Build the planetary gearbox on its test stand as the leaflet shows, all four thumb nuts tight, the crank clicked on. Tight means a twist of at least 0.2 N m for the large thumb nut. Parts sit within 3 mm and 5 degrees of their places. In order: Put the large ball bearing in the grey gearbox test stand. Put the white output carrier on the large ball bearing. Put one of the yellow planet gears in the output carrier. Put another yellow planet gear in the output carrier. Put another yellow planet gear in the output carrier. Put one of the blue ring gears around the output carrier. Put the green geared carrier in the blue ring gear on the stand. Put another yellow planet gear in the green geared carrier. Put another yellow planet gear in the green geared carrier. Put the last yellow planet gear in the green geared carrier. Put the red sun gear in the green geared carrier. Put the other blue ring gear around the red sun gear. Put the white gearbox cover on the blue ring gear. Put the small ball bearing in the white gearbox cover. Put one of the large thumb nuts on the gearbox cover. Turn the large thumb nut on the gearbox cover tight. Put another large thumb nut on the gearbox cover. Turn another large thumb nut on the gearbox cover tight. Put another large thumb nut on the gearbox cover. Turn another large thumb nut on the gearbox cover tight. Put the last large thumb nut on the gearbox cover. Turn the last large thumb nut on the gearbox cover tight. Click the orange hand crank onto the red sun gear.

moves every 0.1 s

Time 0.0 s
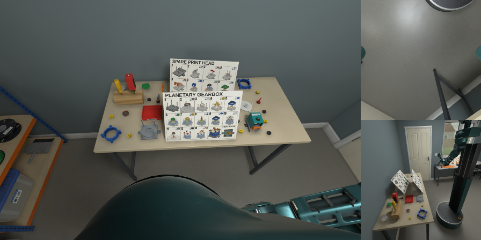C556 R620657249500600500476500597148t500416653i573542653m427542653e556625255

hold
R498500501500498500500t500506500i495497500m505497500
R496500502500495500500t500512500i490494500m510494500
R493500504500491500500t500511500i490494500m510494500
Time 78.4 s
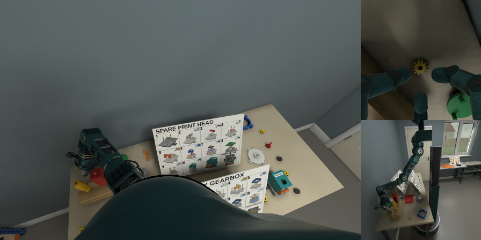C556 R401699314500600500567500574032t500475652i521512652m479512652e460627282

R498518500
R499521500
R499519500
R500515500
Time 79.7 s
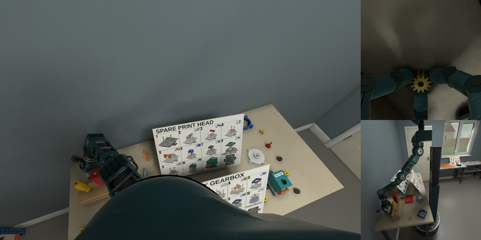C556 R401709314500600500567500574026t500479652i519511652m482511652e456622286

Rt500504500i497498500m503498500
Rt500499500m501500500
Rt500502499i497498499m503498499
Rt500507496i492495495m509495495
Rt500512494i487492492m514492492
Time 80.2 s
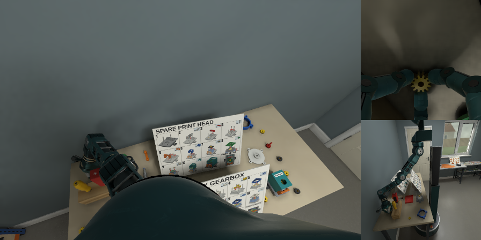C556 R401709314500600500567500574022t500481652i517510652m483510652e456622286

Rt500512495i487492493
hold
hold
R500489500
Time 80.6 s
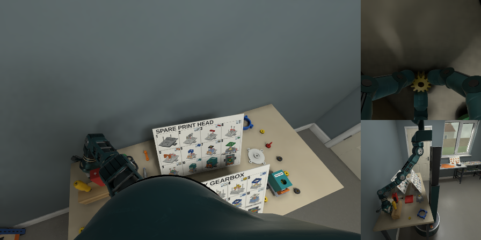C556 R401709314500600500567500574021t500482652i516509651m484509651e456622286

R500478501
R501470502502499498500
R503467504505498495500
R504467506509497492500
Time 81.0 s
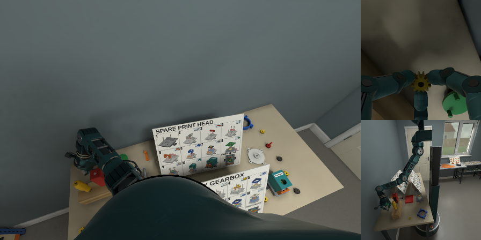C556 R401696315504600505565494576021t500482652i516509651m484509651e459627282

R506468510512496489500
R507468513514497488500
R508468515515498489500
R510469515516498490500
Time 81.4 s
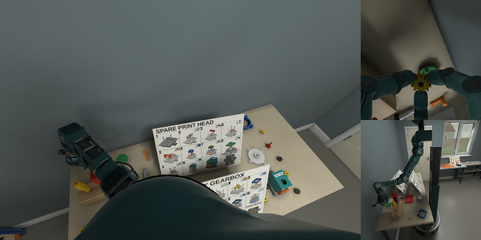C556 R405684320517596523560472575021t500482652i516509651m484509651e457627279

R511470515517497491500
R513471513517497491500
R515472511516497490500
R516474510516497490500
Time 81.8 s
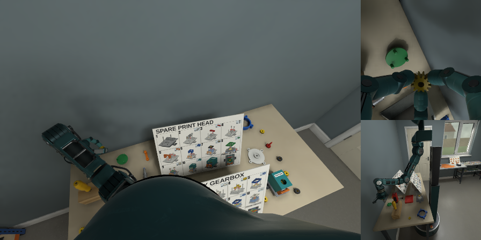C556 R411670327528583548550445566021t500482652i516509651m484509651e456629275

R518475511516497490500
R518475512516498491500
R517474513517498492500
R517475512518498492500
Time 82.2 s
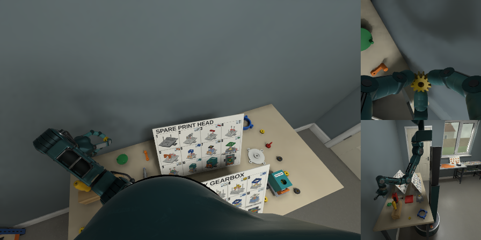C556 R419659333535565567540425552021t500482652i516509651m484509651e458631271

R519476511518498492500
R520476509517498491500
R521475508516498490500
R523472508516498489500
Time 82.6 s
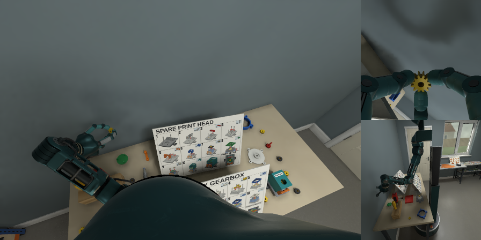C556 R426649337539545580530412535021t500482652i516509651m484509651e461635267

R524469509516499489500
R525465510515499488500
R527462511515500487500
R529460511513500486500
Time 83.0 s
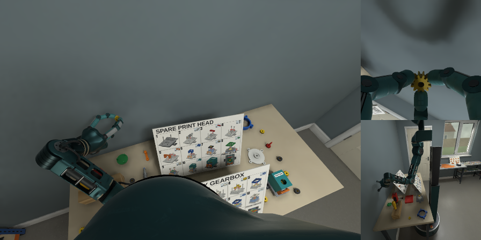C556 R437634341542520588514402515021t500482652i516509651m484509651e465637265

R531458511512501485500t500511495i488492494m512492494
R532457510510502485500
R532457510508502485500
R532457511506503485500i488492494m512492494
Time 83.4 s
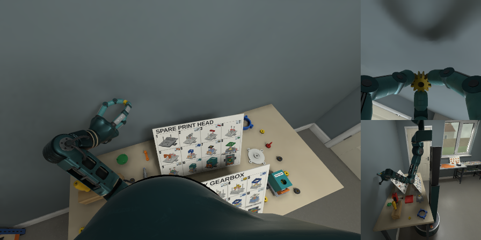C556 R452613347546496589490400500021t500482652i516509651m484509651e467638266

R532457512505505485500i488492494m512492494
R533459514502505486500i488492494m512492494
R535461515499504486500i488492494m512491494
R539463516496504487500i488492494m512491494
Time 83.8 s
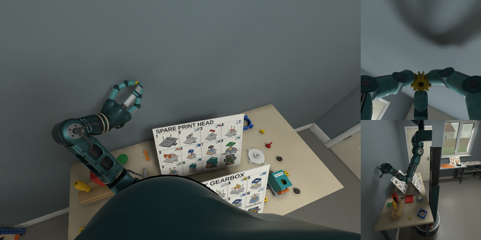C556 R467595352549485586470405500021t500482652i516509651m484509652e467636272

R542467517494503487500i488492494m512491494
R545471517492503488500i488492494m512491494
R547476515491503488500i488492494m512491494
R550483513489503489500i488492494m512491493
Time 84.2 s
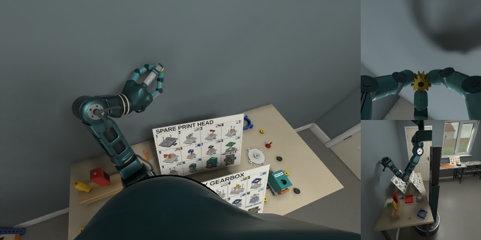C556 R483585359549486586456411511021t500482652i516509651m484509652e469632282

R553489511488502490500i488492494m512491493
R555494510487500491500i488492494m512491493
R551498508488498493500i488492493m512491493
R533500505492499496500i488492493m512491493
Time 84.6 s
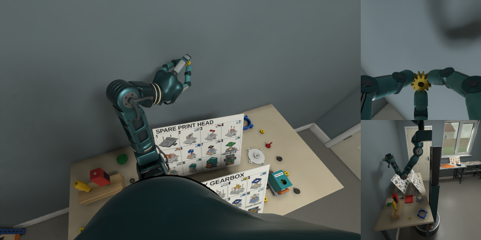C556 R507582363548496588444422527021t500482652i516509651m484509652e479630291

Ri488492493m512491493
Ri489492494m512491493
R497500499i489492494m512491493
R502500500499500499500i489492494m512491493
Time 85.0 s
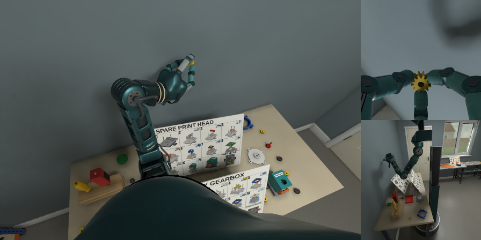C556 R508582364548497588444422528021t500482652i516509651m484509652e481630292

R523503502494499497500i489492494m512491493
R545506505488498495500i489492494m512491493
R556509504485497494500i489492494m512491493
R557511500485497494500i489492494m512491493
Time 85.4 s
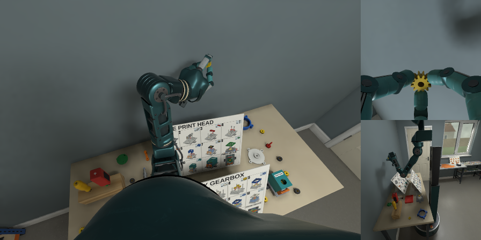C556 R523585365546506589438431537021t500482652i516509651m484509652e490630295

R555512496486498494500i489492494m512491493
R553512493485498495500i489492494m512491493
R552513491484497495500i489492494m512491493
R553513489483497496500i489492494m512491493
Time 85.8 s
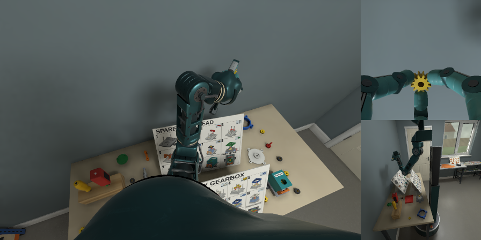C556 R549591362543524587430448549021t500482652i516509651m484509652e506629297

R553515488483498497500i489492494m512491493
R552516486483498498500i489492494m512491493
R549517482482497498500i489492494m512491493
R546517478482497499500i489492494m512491493
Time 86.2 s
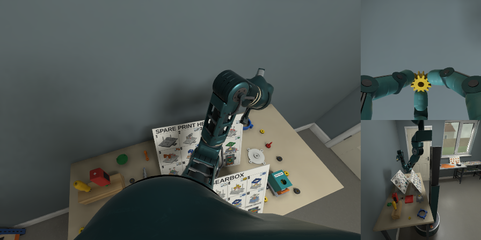C556 R570599356540545580426464557021t500482652i516509651m484509652e521627295

R544519474483497500500i489491494m511490493
R542520471483496501500i489491494m511490493
R539519466484496501500i489491494m511490493
R535519462485497501500i489491494m511490493
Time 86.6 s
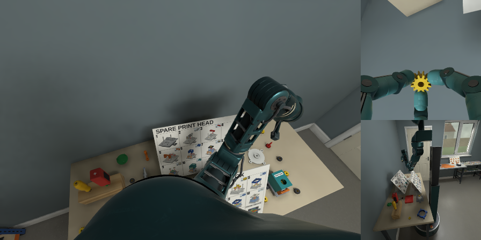C556 R587607342535563569423477560021t500482652i516509651m484509652e533625290

R529521459486498502500i489491494m511490493
R524524458487498503500i489491494m511490493
R520525456487499503500i489491494m511490493
R517524454487499503500i489491494m511490493
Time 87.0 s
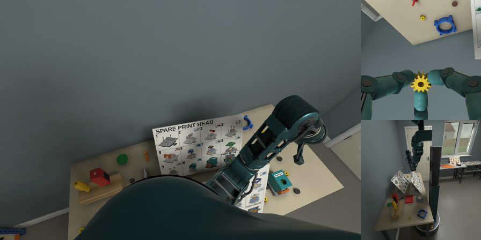C556 R597618324530577556422486561021t500482652i516509651m484509652e540627281

R513523452488499503500i489491494m511490493
R510523452488500503500i489491494m511490493
R507523451488500503500i489491494m511490494
R504522451489500504500i489491494m511490494
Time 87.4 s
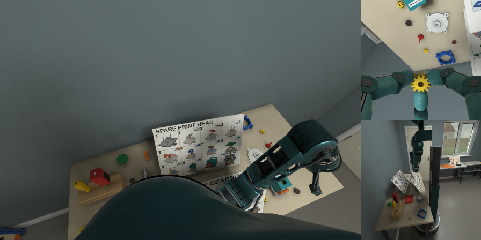C556 R601628303526587543422492562021t500482652i516509651m484509652e541631272

R501522450489500505500i489491494m511490494
R500521449489501505500i489491494m511490493
R500519449489501505500i489491494m511490493
R498518449489501506500i489491494m511490493
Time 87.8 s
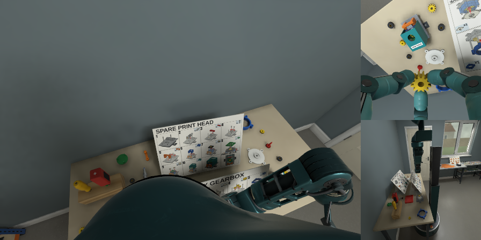C556 R602636284520593531423496564021t500482652i516509651m484509652e540635262

R495518448489500507500i489491494m511490493
R493517448489501507500i489491494m511490493
R493516449490501507500i489491494m511490493
R493516449490501507500i489491494m511490494
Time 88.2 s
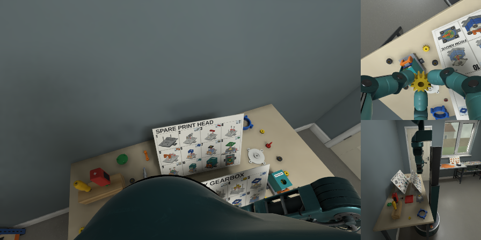C556 R599643262511598516424498565021t500482652i516509651m484509651e538637254

R494515451490501506500i489491494m511490494
R494513457491501506500i489491494m511490494
R495509468493500504500i489491494m511490493
R497506479496500503500i489491494m511490493
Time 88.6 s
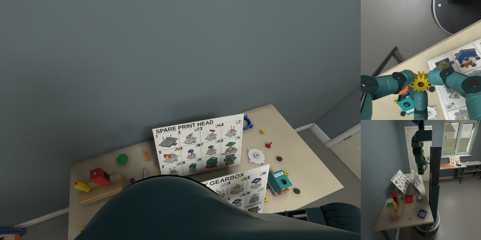C556 R596649244503600504424499566021t500482652i516509651m484509652e536639248

R498504487497500502500i489491494m511490493
R498503490i489491494m511490493
R498503491498501501500i489491494m511490493
R498502491498501501500i489491494m511490494
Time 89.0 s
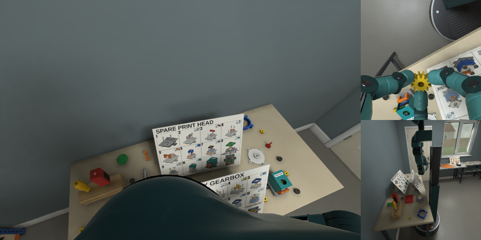C556 R596650238501600501425500566021t500482652i516509651m484509651e535639247

R499501494i489491494m511490494
Ri489491494m511490494
Ri490491494m511489493
Ri490491494m511489493
Ri490491494m511489493 B500500501
Ri490491494m511489493 B497500505
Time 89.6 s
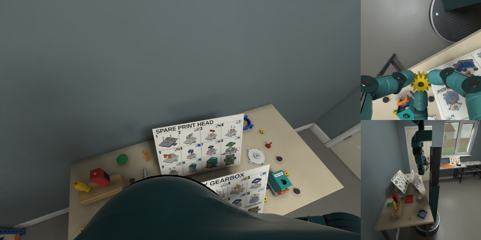C556 R595651237500600500425500566021t500482652i516509651m484509652e535639246

Ri490491494m511489493 B490500514
Ri490491494m511489493 B482500523
R500500498i490491494m511489493 B476499530
Ri490491494m511489493 B469499538
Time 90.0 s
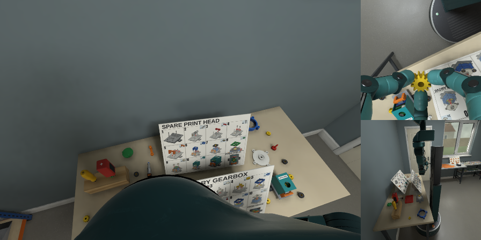C556 R595650237500600500425500566021t500482652i516509651m484509652e535639245

Ri490491494m511489493 B463499545
R501500500500499500500i490491494m511489493 B458499553
Ri490491494m511489493 B454498562
Ri490491494m511489493 B450498570
